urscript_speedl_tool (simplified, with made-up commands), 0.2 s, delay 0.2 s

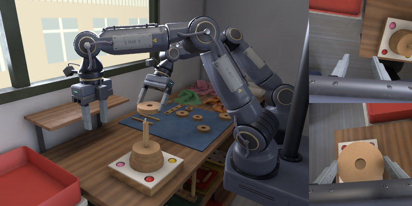R -20 317 861, -36 82 -44, -77 0 63, 98. L -173 282 631, 1 100 0, 56 0 83, 50. Base. Camera 591, 0 34 94, 100 0 0

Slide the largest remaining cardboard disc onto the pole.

right: speedl(in_tool([0.020, -0.012, 0.032, 0.00, 0.00, 0.00]), a=5)
right: rq_move(32)
left: speedl(in_tool([0.000, 0.000, 0.000, 0.00, 0.00, 0.00]), a=5)
left: rq_move(140)
set_base([0.000, 0.000, 0.00])
